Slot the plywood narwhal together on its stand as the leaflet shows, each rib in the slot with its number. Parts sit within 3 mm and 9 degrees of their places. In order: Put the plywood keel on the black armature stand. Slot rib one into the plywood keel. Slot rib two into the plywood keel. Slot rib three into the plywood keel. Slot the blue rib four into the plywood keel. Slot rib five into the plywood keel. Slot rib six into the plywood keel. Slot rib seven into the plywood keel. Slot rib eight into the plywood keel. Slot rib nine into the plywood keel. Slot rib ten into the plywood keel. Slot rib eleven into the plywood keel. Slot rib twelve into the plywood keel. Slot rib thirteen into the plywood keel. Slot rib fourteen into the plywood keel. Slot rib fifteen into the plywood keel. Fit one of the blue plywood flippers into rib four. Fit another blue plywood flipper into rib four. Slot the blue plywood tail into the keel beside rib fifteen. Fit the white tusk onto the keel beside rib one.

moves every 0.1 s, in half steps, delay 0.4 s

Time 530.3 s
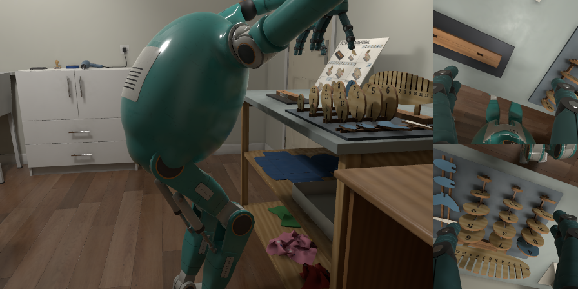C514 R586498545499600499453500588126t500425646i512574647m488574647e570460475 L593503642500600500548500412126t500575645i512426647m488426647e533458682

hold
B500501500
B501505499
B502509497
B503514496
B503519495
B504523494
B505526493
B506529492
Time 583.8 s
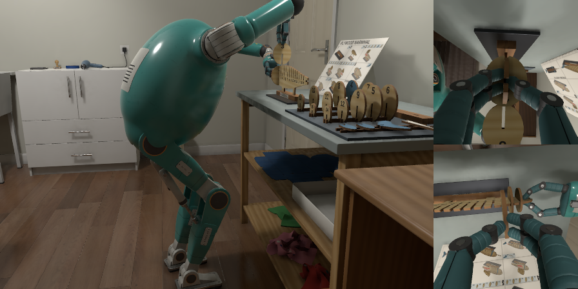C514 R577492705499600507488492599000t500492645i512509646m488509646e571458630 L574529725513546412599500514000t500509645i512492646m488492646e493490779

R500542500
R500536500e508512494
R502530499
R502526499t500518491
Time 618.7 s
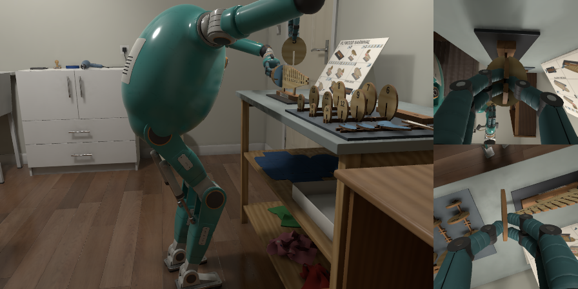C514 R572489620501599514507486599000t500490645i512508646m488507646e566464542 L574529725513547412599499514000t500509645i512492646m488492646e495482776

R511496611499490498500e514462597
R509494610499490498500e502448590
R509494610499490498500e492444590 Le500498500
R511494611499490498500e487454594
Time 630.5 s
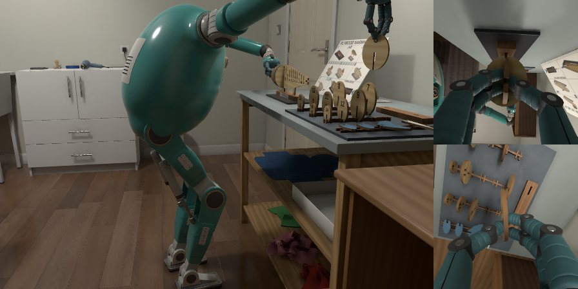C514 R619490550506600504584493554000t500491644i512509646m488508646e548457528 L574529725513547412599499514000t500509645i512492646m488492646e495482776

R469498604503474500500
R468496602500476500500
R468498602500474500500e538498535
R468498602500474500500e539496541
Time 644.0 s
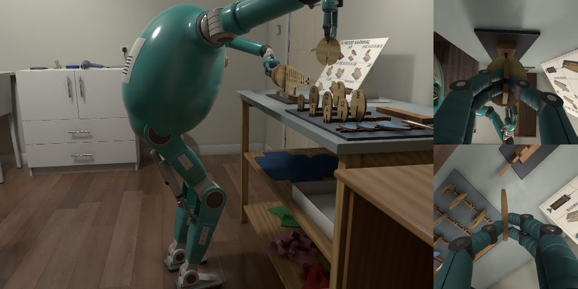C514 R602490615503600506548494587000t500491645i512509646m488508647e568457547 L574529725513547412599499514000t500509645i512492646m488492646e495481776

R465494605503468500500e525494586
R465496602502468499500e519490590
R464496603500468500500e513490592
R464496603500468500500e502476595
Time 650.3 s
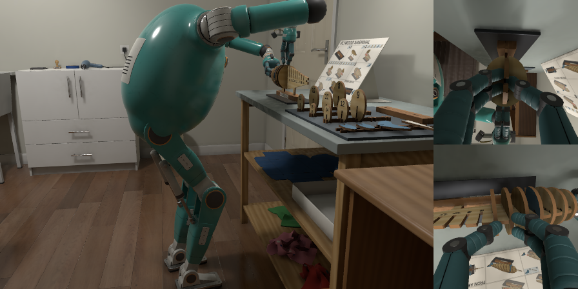C514 R579514683499599517486483598012t500487644i512516647m488516647e584467600 L574529725513547412599499514000t500509645i512492646m488492646e495481776

R504482482498520501500t500490504
R512480459498528501500t500495501
R518488437498534501500t500503498
R521498423500536503500t500505498
R521506417500536503500t500505498
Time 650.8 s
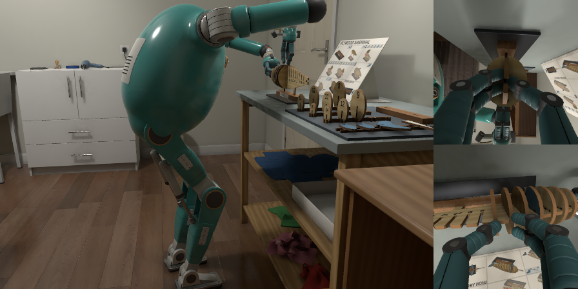C514 R579513682499599516491484598019t500480647i512516647m488516647e584464598 L574529725513546412599500514000t500509645i512492646m488492646e495481776

R522508415497536502500
R523508416497536502500e485492422
R521508417497536502500
R521508417498536501500
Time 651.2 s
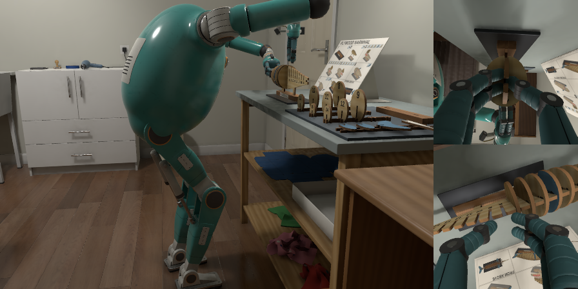C514 R583511668502599515516485598018t500481646i512516647m488516647e584464583 L574529725513547412599499514000t500509645i512492646m488492646e495481776

R523508416498536501500
R523508416497536502500
R523508416497536502500
R523508416497536502500
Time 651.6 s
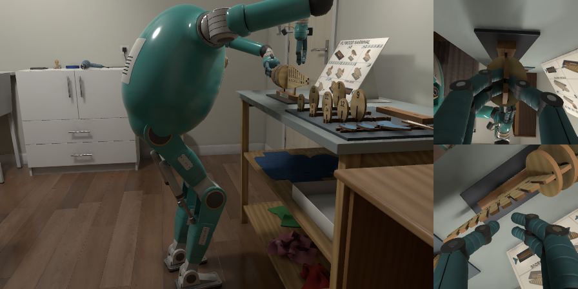C514 R587512652504599513539487591016t500483645i512516647m488516647e581463571 L574529725513547412599499514000t500509645i512492646m488492646e495482776

R523508416497536502500e461490439
R523508416497536502500
R521508417498536501500
R521510417498536501500
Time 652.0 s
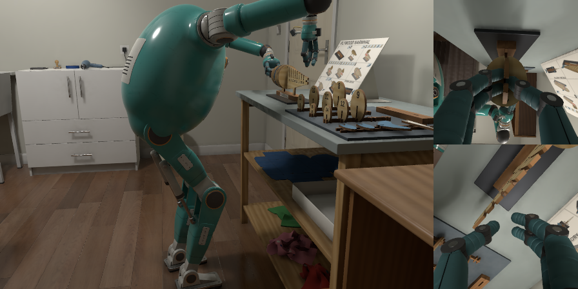C514 R593514632506599510565489575016t500483645i512516647m488516647e573463552 L574529725513547412599499514000t500509645i512492646m488492646e495482776

R523508416498536501500
R523508416497536502500
R523508416497536502500
R523508419497536502500
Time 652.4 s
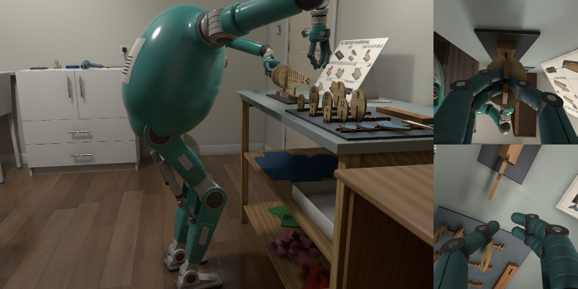C514 R597516616507600507581491557016t500483645i512516647m488516647e566461542 L574529725513547412599499514000t500509645i512492646m488492646e495482776

R521512420498534501500
R518514433497528500500
R512518459
R506518481498504501500
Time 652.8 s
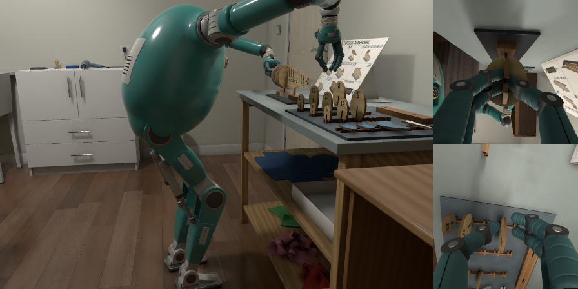C514 R603518595507600503595493530016t500483645i512516647m488516647e555460532 L574529725513547412599499514000t500509645i512492646m488492646e495482776

R502510493
hold
R500500500
hold
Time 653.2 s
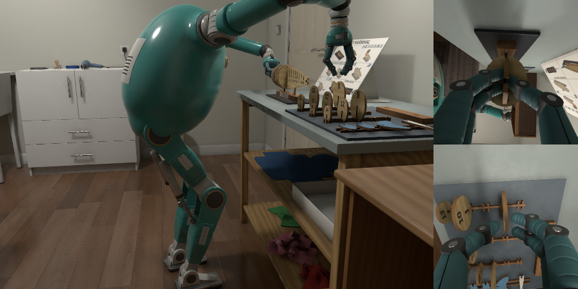C514 R606521583506600501599494515016t500483645i512516647m488516647e550460529 L574529725513547412599499514000t500509645i512492646m488492646e495482776

R500506500
R503520500502500499500
R504528502i500499500m500498499
R503526500t500504499i500497499m500495499 Lm500516492
R500520500t500505500i500495500m500494500
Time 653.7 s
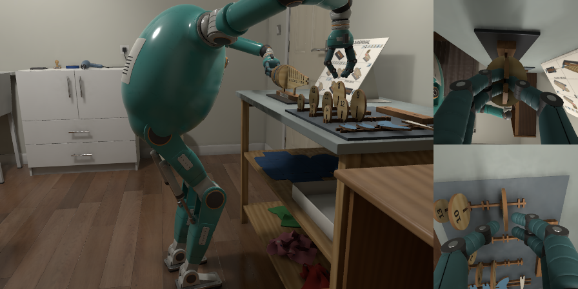C514 R606522583506600500599494514016t500483645i512516647m488516647e550460529 L574529725513547412599499514000t500509645i512492646m488492646e495482776

R498512501
R500506500t500504500i500496500m500495500
Rt500504500i500495500m500495500
Rt500504500i500495500m500494500
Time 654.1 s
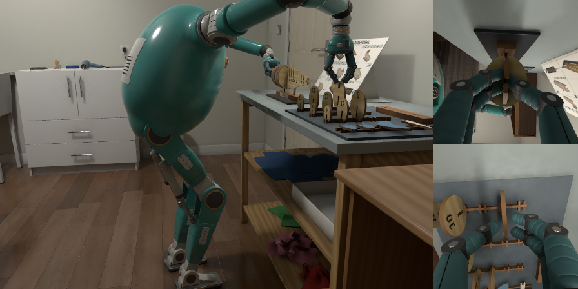C514 R607527583507600501599493514013t500484645i512514646m488513646e551461529 L574529725513547412599499514000t500509645i512492646m488492646e495482776

R500500500t500499500i500498500m500499500
Rt500507497i500495498m500494497
R500494500t500515492i500490494m500488493
R498476501500498500500t500522488i500485492m500484491
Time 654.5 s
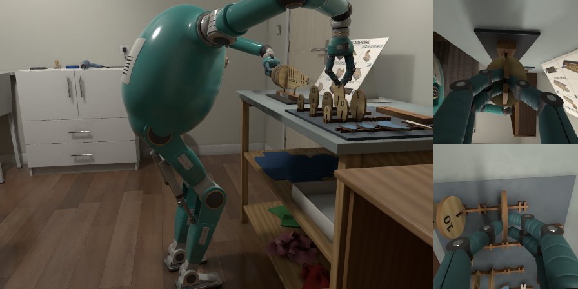C514 R607528583507600501599493514003t500489646i512510647m488508647e551461529 L574529725513547412599499514000t500509645i512492646m488492646e495482776

R498452501499492498500
R500426503500478500500m500484492
R499408506500468500500
R498402507500462500500
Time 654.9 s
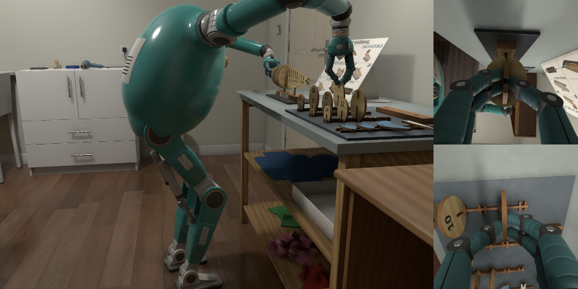C514 R607526583507600501599493515001t500490645i512508646m488507646e551461529 L574529725513547412599500514000t500509645i512492646m488492646e495482776

R495408514500462500500e508484511
R490422527500462500500
R487440547500462500500
R481464566498462501500
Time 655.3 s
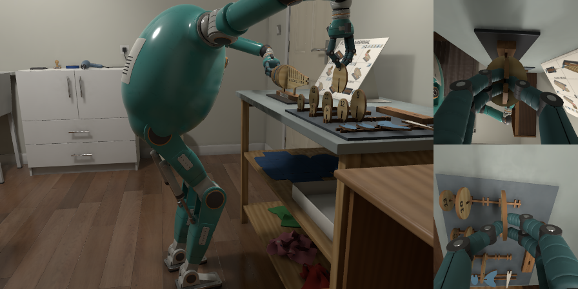C514 R606508584507600503593493536000t500490644i512508646m488507646e550458529 L574529725513547412599499514000t500509645i512492646m488492646e495482776

R477480581497462500500
R474490590499462498500
R472492597500462500500
R472492597501462502500e547496557
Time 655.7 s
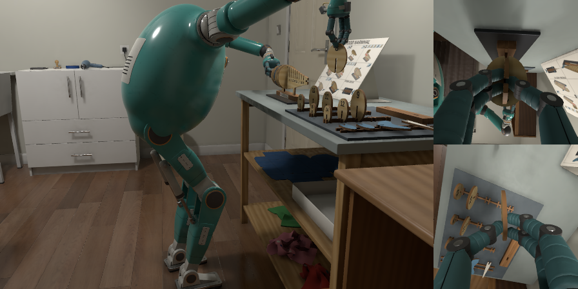C514 R603494593506600504579493561000t500490644i512508646m488507646e556456534 L574529725513547412599499514000t500509645i512492646m488492646e495481776

R472494597501460502500e543490563
R472494597500462500500
R472494597500462500500
R474492596502462499500
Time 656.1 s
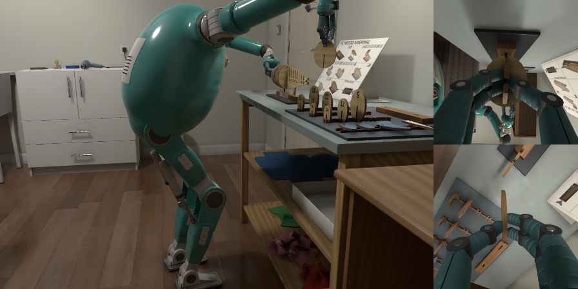C514 R598492614504600505559493581000t500490644i512508646m488507646e566456545 L574529725513547412599499514000t500509645i512492646m488492646e495481776

R474492596502462499500
R471494596500462500500
R472494597500462500500
R474492596500462500500e515490588
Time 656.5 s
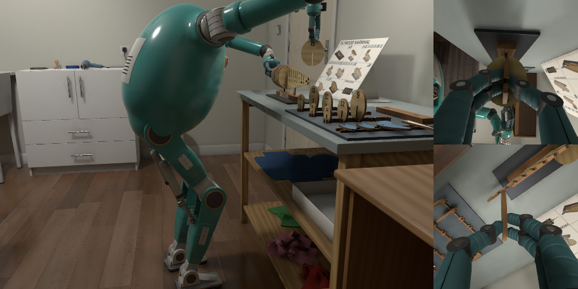C514 R592491632503600506536494593000t500490644i512508646m488507646e573455557 L574529725513547412599500514000t500509645i512492646m488492646e495481776

R472494594502462499500
R473498589502466499500
R478504578500474500500
R484508553
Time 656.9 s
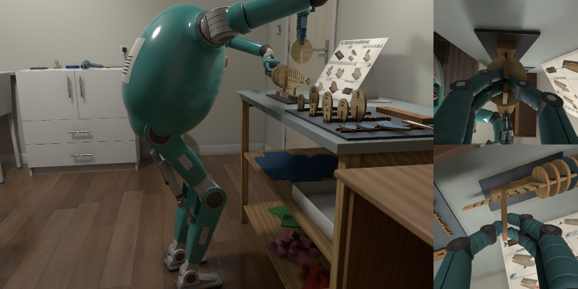C514 R586490656501600506504494600000t500490644i512508646m488507646e581454581 L574529725513547412599500514000t500509645i512492646m488492646e495481776

R491510529
R498506511503500500500
hold
hold
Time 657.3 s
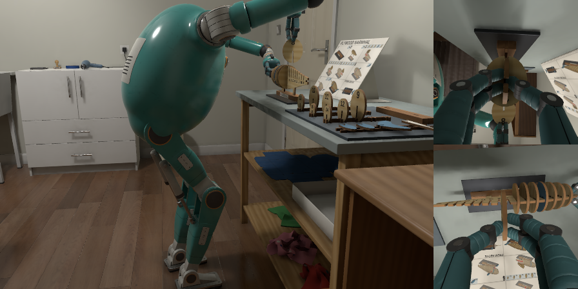C514 R581490673500600506485494599000t500490644i512508646m488507646e582454597 L574529725513547412599499514000t500509645i512492646m488492646e495481776

hold
R499504498500498500500
R499508498499496498500
R500510500499494498500
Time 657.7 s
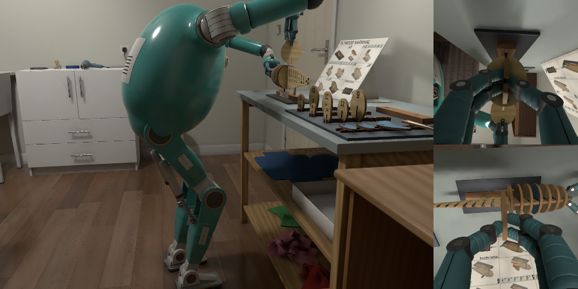C514 R581491674500600507485493599000t500490644i512508646m488507646e582455598 L574529725513547412599499514000t500509645i512492646m488492646e495481776

R500510500499494498500
R500512500
R500518500
R500532500
R502546499
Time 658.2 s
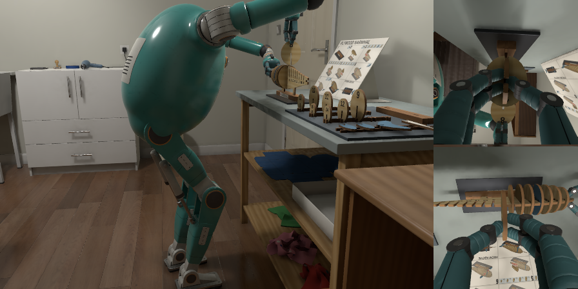C514 R581492674500600507483494598000t500490644i512508646m488507646e582455598 L574529725513547412599499514000t500509645i512492646m488492646e495481776

R503554498e506520491
R502552499
R502544499
R502540499
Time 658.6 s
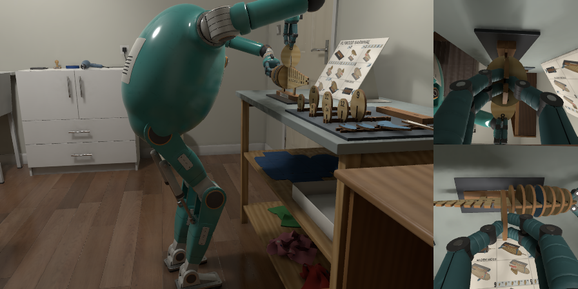C514 R580497674501600507481494598000t500490644i512508646m488507646e583459598 L574529725513547412599499514000t500509645i512492646m488492646e495481776

R502534499
R502528499
R500518497
hold
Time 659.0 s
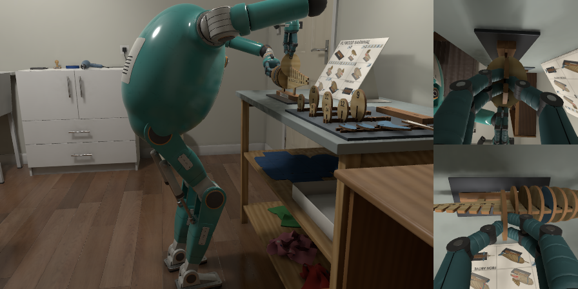C514 R581506674500600506481494598000t500490644i512508646m488507646e584462597 L574529725513547412599499514000t500509645i512492646m488492646e495481776

hold
R500504500
R500502500
R500492500
